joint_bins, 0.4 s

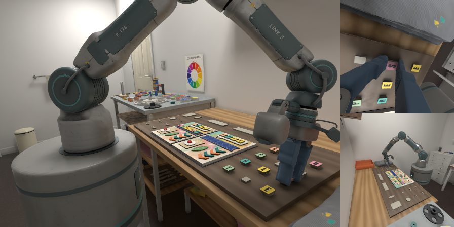R joints 21 47 92 -12 55 -120, 525 -238 34, -27 -8 -96, -92 -28 28, 24. Torso joints 136. Camera 186 -606 319, 17 96 -23, 98 -19 -7

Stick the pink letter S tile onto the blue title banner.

117 110 148 134 124 136 57 128
